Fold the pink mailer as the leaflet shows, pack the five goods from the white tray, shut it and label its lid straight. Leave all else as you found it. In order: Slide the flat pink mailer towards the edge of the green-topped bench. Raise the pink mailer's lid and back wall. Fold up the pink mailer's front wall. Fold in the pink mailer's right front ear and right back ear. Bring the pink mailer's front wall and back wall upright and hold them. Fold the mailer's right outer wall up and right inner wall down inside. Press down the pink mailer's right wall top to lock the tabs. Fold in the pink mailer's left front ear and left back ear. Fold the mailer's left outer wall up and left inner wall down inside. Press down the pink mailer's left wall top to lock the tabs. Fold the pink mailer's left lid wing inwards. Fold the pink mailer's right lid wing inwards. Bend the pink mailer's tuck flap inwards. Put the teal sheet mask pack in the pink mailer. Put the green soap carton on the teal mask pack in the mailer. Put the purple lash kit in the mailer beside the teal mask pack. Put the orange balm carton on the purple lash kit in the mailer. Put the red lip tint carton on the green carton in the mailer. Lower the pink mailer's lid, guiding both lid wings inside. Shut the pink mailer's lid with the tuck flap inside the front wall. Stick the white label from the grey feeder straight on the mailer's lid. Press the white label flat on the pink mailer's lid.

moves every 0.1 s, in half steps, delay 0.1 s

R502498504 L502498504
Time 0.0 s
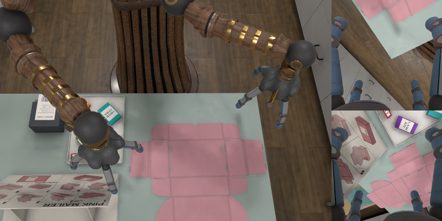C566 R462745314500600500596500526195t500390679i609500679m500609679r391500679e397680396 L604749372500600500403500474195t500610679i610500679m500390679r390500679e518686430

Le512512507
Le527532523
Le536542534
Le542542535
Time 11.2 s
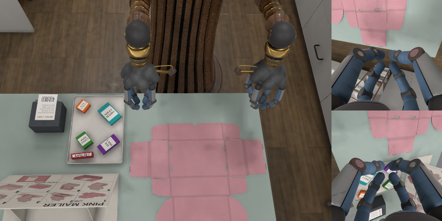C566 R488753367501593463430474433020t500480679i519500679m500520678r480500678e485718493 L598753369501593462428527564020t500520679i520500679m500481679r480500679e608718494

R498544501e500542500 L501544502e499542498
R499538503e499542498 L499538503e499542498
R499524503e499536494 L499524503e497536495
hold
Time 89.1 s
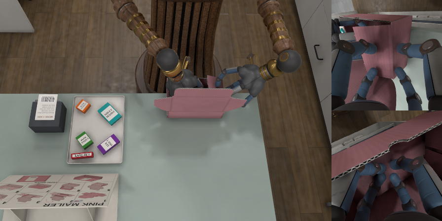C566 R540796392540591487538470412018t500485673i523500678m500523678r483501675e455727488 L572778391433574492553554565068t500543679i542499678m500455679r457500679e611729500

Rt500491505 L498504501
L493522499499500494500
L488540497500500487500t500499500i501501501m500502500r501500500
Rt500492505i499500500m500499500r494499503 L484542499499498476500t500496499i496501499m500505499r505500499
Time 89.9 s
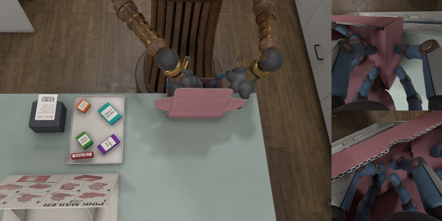C566 R540796392540591487538470412018t500485673i523500678m500523678r483501675e455727488 L569788391459591491564536567061t500541678i542498678m500461678r459501679e612729500

Ri501500500m500501500 L488512503500498464500
Rr493499504 L491512504500498467500r507499498
Rt500491505 L492512502498496468500t500496499i495501498m500503499r507499498
L494514501499496470500t500496499i495501499m500503499r507500498
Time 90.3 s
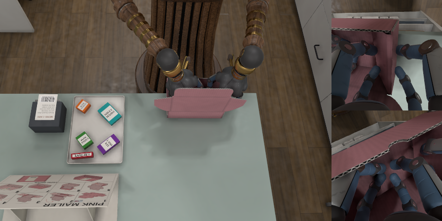C566 R540796392540591487538471412019t500485673i523500678m500523678r483501675e455727488 L569790391480598490569521569053t500538677i538499677m500466676r462500677e610729498

L495514503500498473500t500495499i495501499m500505499r507500498
Rt500492505i499500500m500499500r494499504 L496510502501498479500t500495499i494501499m500506498r508500498
L499508503501498488500t500494499i494501499m500506498r508499498
Rr494499503 L501508502499500494500t500493498i494500498m499507497r509499497
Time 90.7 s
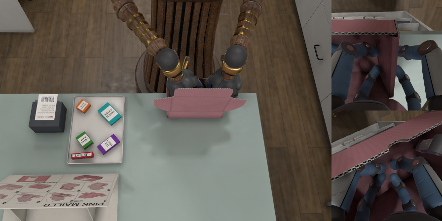C566 R540796392540591487538470412019t500485674i523500678m500523678r483501675e455727488 L569792391498599490571509570047t500535677i534499676m501469675r466501676e608729495

L502508504499500494500t500492498i494500498m499508498r510499497
L502508504500500496500t500492497i493500497m499508497r510499496
Ri501500500m500501500 L501506502500500496500t500492497i491501496m499509497r510499496
Rr493499504 L504506503t500492497i490502496m498510496r511499496
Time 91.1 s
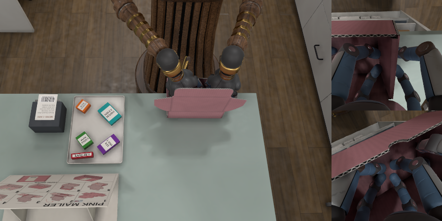C566 R540796392540591487538470412018t500485673i523500678m500523678r483501675e455727488 L570793391502599489571506570039t500531676i529498675m501473675r470501675e608729495

Rt500491505 L505506502501500502500t500492497i490503496r512499496
L508506503t500491496i489503495m497511495r512499495
L508508503501500502500t500491496i488503494m497512494r513499494
L508508503501500502500t500490496i488502495m499513494r515498493
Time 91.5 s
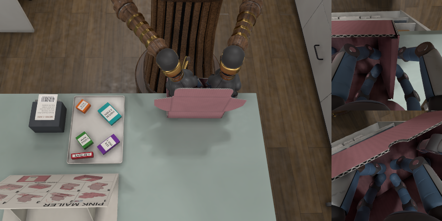C566 R540796392540591487538470412019t500485673i523500678m500523678r483501675e455727488 L570793391501599489571507570036t500529676i528498674m501474674r472502675e608729495

Rt500492505 L510508502502500504500i487502494m499514494r515498493
L510506502501500506500t500490495i486503493m498515493r516498492
L508506503501500511500t500490495i485503493m497516492r516498492
L509504505502500513500t500490494i484504492m497516491
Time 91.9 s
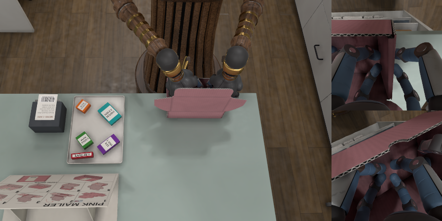C566 R540796392541590487538470412019t500485674i523500678m500524678r483501675e455727488 L570793391496599489571510569033t500527675i527496674m503475674r474502674e608729496

L509502505501500511500t500490495m497517491r516498492
L506502504501500506500t500490495i484505491m497519490r516498491
Lt500490495m497518490r516498491
Li485504491m497517490r516498491
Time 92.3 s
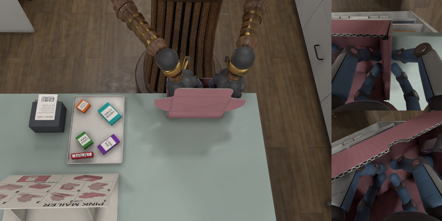C566 R540796392540591487538470412019t500485674i523500678m500524678r483501675e455727488 L571794391490599489570515569025t500524673i522497672m503479673r478502673e610729497

Lt500491495i486503492m497516490r516498491
Rt500491505 Lt500491495i486502492r516498490
L501498502t500491495m498515490r516497490
Lt500490495i487501492m498516491r516497490
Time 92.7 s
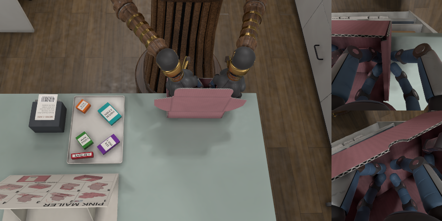C566 R540796392540591487538470412019t500485674i523500678m500524678r483501675e455727488 L571794391490599490570514570020t500522673i519498671m502482671r481503672e610729497

Rt500492505 Lt500490494i487501492m498516490r517497490
Rm500499500r494499503 Li487501491r517497489
Lt500486493i485501492m498518489r521497488
Li483502490m499517490
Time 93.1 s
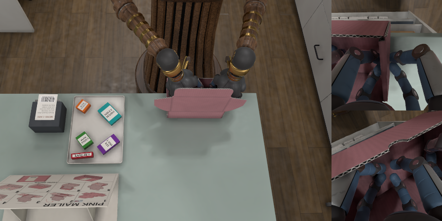C566 R540796392540591487538470412019t500485674i523500678m500523678r483501675e455727488 L572794391490599490570514570013t500519671i514498668m502486669r484503670e610729497

Lr520496488
R500510500m500501500r493499504 L496498502500500496500i482503488
R501498497t500491505 L494500501500498482500i482503487
R501490488498498501500 L493500495499498476500
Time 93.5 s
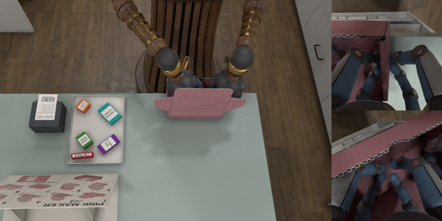C566 R540796392540591487538470412019t500484674i523500678m500523678r483501675e455727488 L572794391494599490571512570011t500517672i513497669m502486670r485504671e610729497

R500490473 L493500477499498480500r518495488
R500492458500498500500t500496502i501500501m500501501r497500501 L499500461500498487500i481504486
R501496446 L502500448499496494500r517494489
R503498441 L501500442m498516490
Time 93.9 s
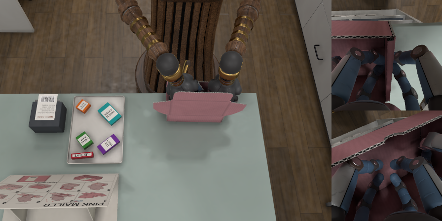C566 R540794384541591488539470413028t500476678i524500679m500524679r476500679e461728486 L571794385507599490571503571012t500518673i513497669m503487670r486504671e605730491

R503500441498498501500 L503500441
R502500450 L503500452i480505485m498516490r516494489
R501498475 L501500475
L499500494499498498500
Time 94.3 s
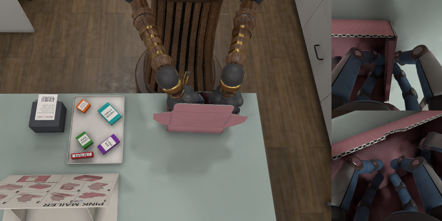C566 R541794372541590488540470413029t500476679i525500679m500525679r476500679e479729481 L572794373506599490570503571012t500518673i513497669m503487670r486504671e598729481

Li479505483
hold
L499500503
Li478506482m498515491r516493489
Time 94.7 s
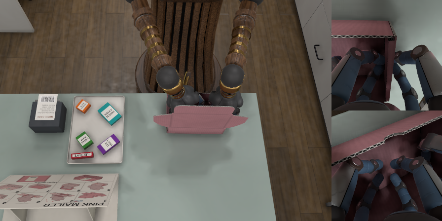C566 R540794372541591487540470414029t500476679i525500679m500525679r476500679e480729481 L572794373507599490570503572012t500518673i513497669m503487670r486504671e597729480

R499508503500502500500 L500502500499502503500
R496518506500506500500 L500504500499506507500t500489494i481504485m499513493r513496492
R497518508 Lt500496497i492502494m500505497r506497496
Rt500496503r498497501 Lt500501500i501500500m500499500r500499500
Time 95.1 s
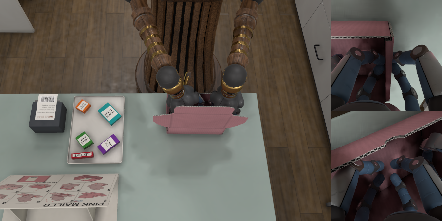C566 R540795373540591486538470413024t500480676i525500679m500525679r478503677e478729481 L572794373503599489571506570012t500518673i513497669m503487671r486504671e598729480

Rt500493504r497496502 Lr499500500
Rt500492505r496495503 Lt500502500i502500500m500498500r498500500
R500512500t500490505r496494503 Lt500502500i502500500m500498500r498499500
Rt500489505r495494503 Lt500505501i505500501m500494501r494499501
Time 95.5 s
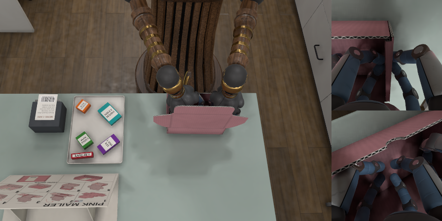C566 R540795373540591486538470412024t500481676i525500679m500525679r478503678e478729481 L572794373503599489571505570016t500520673i516497670m503485671r484505671e598729480

Rt500489505r494494503 Lt500515504i514501505m499485505r482497505
Rt500488506r494494503 Lt500519506i518502508m498481507r477495507
Rt500487506r493493503 Lt500513504i516502507m498484506r483497506
Lt500505502i511502504m498490503r492498503
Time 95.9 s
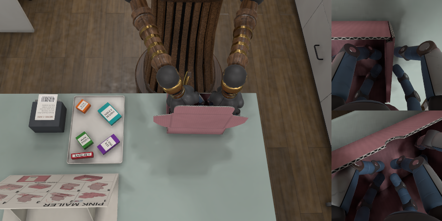C566 R540795373540591486538470412025t500479677i525500679m500525679r478502678e478729481 L571795373503599489571505570047t500536677i530499675m502470676r467501676e598729480

Rt500486506r492493503 L501486502501502502500i506501502m499495502r498500501
Rt500485506 L503472501501502506500m499497501
Rt500485506r491494503 L503454501i502500501r499500501
Rt500484507 L503438501499500503500
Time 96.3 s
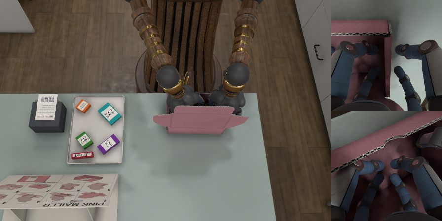C566 R540795373540591486538470413026t500479677i525500679m500525679r478500678e479729481 L572791373501599489572507569056t500538678i538500678m500463678r462500678e598729480

Rt500484507r490495504 L500424500
Rt500483507 L501420502
Rr490496504 L500444500
Rt500482507r489496504 L500478500t500501500m500499500
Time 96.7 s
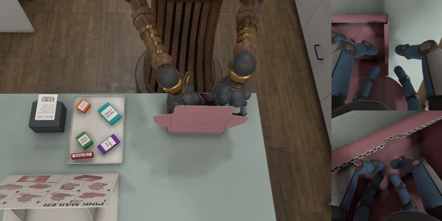C566 R540795373540591486538470413027t500478677i525500679m500525679r477499678e479729481 L572775373500599488572508569057t500538678i538500679m500462678r461500679e598729479

Rt500481507
hold
Rt500481508r488497505 L496500502
Rt500480508r488498505 L473502504
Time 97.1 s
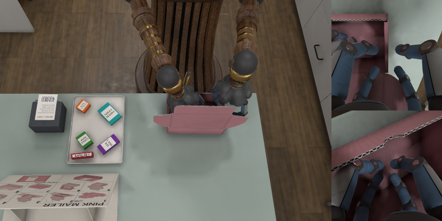C566 R540795373540591486538470413027t500477677i525500679m500525679r477498678e479729481 L572774373500599489572508569058t500539678i538500679m500461679r461500679e597729478

L446506508
Rt500480507r488499505 L454512507
L479518503
Rr487500505 L496520502501500502500
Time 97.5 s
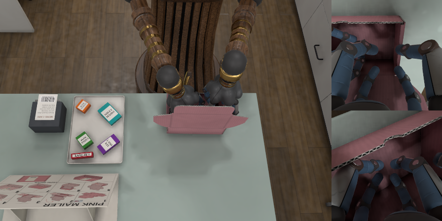C566 R540795373540590486538470413028t500477678i525500679m500525679r476498678e479729481 L564776374500599489572507569058t500539678i538500679m500461679r461500679e596729478

L501520502
L503520501t500501501
Rr487501506 Lt500502502
Rt500480507 Lt500503503
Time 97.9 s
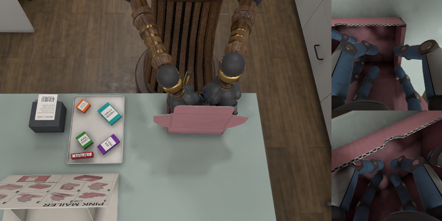C566 R540795373540590486538469413028t500477678i525500679m500525679r476499678e479729481 L564778374501600490572506569055t500536676i538500679m500461679r461500679e595729477

Rr487501506 Lt500504504
L499512498t500505504
Rr486501506 L499496498t500506504
Rr486502506 L500478500t500506504
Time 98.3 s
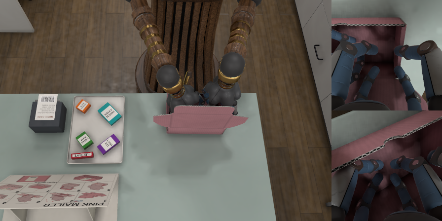C566 R540795373540590486538470413028t500477678i525500679m500525679r476499679e479729481 L564777374501600491572506570055t500536678i538500679m500461679r461500679e595728477

R499506503 L501476502t500505502
R498494505 Lt500499499
R498494505t500484506r487502504
Rt500489504r492500502 Lt500497498
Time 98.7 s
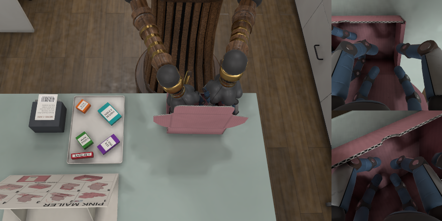C566 R540793373540591486538470412037t500467682i525500679m500525679r468501683e478729481 L564774374500599490572507569060t500541680i538500679m500461679r461500679e595729477

Rt500494502r497500500
Rt500496502r500499500
Rt500498501r502499499
Rt500500501r504499498
Rt500501500r506498497
Rt500502499r507499497
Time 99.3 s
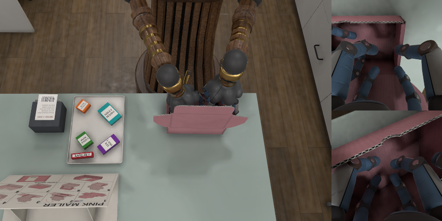C566 R540793373540591487538470412037t500468682i525500679m500525679r467501682e478729481 L564774374499599490572508569058t500539679i538500679m500461679r461500679e595729477

Rt500503499r506500498
Rt500504498
Rt500504499
Rt500503499r501500500
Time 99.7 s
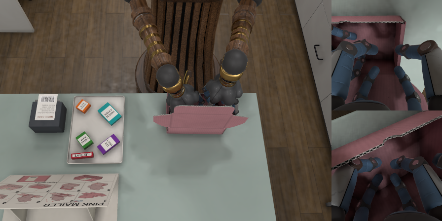C566 R540793373540591487538470412034t500471681i525500679m500525679r474500679e478729481 L564774374500599490572508569058t500539679i538500679m500461679r461500679e595729477

Rt500503499r501500500
L502494504
R501500502t500501499e503488496 L501488502e497488499
Re503478496 L499482503e497478499
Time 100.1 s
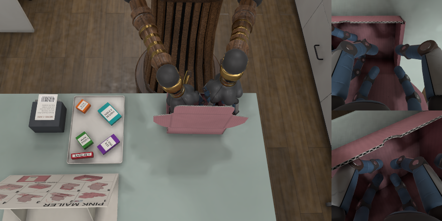C566 R540793373540591486538470412030t500475679i525500679m500525679r475500679e478729481 L564773374500599490572508569058t500539679i538500679m500461679r461500679e595729478

Re505474497 L499478503e497474499
Re508472498 L501474502e498472496
R499500503e508468498 L501468502e498468496
Re510464497 L503464501e498464496
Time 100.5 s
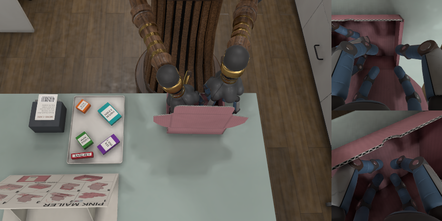C566 R540793373540591487538470412030t500475679i525500679m500525679r475500679e478724481 L564768374500599490572508569058t500539679i538500679m500461679r461500679e595723478

Re512462497 L499462503e498460496
Re513460496 L499458503e498458496
Re515458495 L501458502e498458496
Re515458495 L501458502e496458497
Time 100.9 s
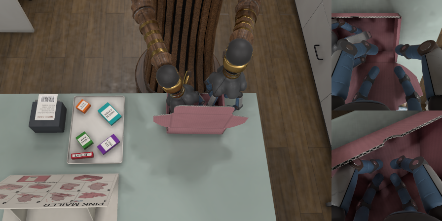C566 R540794373540591487538470412030t500475679i525500679m500525679r475500679e479716481 L564759374500599490572508569058t500539679i538500679m500461679r461500679e595715478

Re517458494 L499458503e496458497
Re520458495 L499460503e499458498
Re520462495 L501464502e499462498
Re519466493 L501468502e498466496
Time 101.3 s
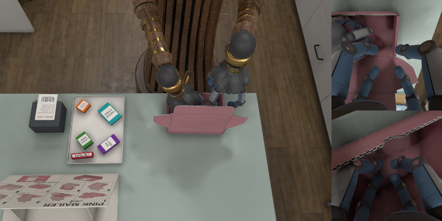C566 R540794373540591487538470412030t500475679i525500679m500525679r475500679e482706480 L564750374500599490572508569058t500539679i538500679m500461679r461500679e595706478

Re519470493 L501470502e498472496
R501496502e517476494 L501474502e498476496
Re513482496 L499480503e498482496
L499486503e496488497
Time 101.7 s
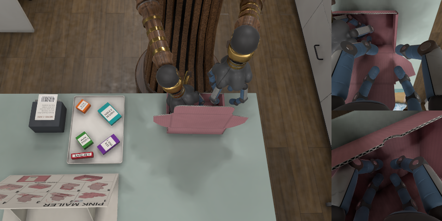C566 R540794373540590486538470413030t500475679i525500679m500525679r475500679e485700479 L564745374499599490572508569058t500539679i538500679m500461679r461500679e595699478

Le496494497
hold
hold
hold
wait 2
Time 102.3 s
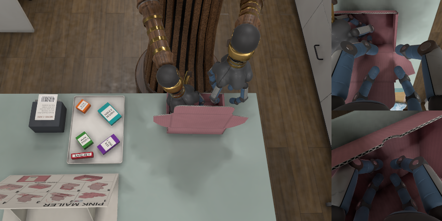C566 R540794373540591486538470412030t500475679i525500679m500525679r475500679e486698479 L564743374499599490572508569058t500539679i538500679m500461679r461500679e595698478

hold
R502498504
R504498503498498501500
R505498502498496501500
R505496502
R504496505501496502500
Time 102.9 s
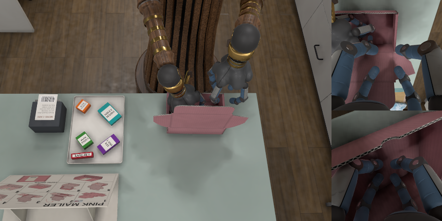C566 R541793373540591486540470413030t500475679i525500679m500525679r475500679e486698479 L564743374500599490572508569058t500539679i538500679m500461679r461500679e595698478

R504498505499496503500
R506498504499496503500e502498495
R506498504498496501500
R505498502498494501500
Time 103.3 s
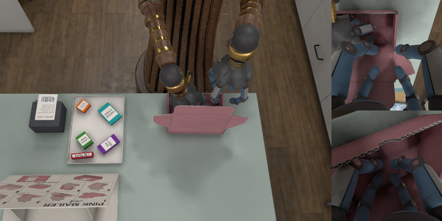C566 R542793373539591487543470415030t500475679i525500679m500525679r475500679e486698478 L564743374499599490572508569058t500539679i538500679m500461679r461500679e595698478

R508498503499494503500
R508496503499494503500
R508498503499494503500e501500493
R507498501496494502500e498500492
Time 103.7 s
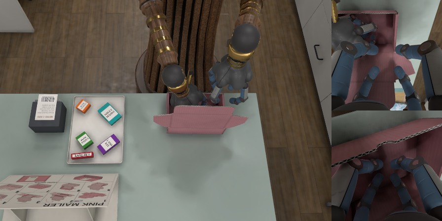C566 R544793373538592488547470417030t500475679i525500679m500525679r475500679e487698478 L564743374500599490572508569058t500539679i538500679m500461679r461500679e595698478

R505498502497494504500
R506496504497492504500
R506498504499492503500
R505498502499494503500
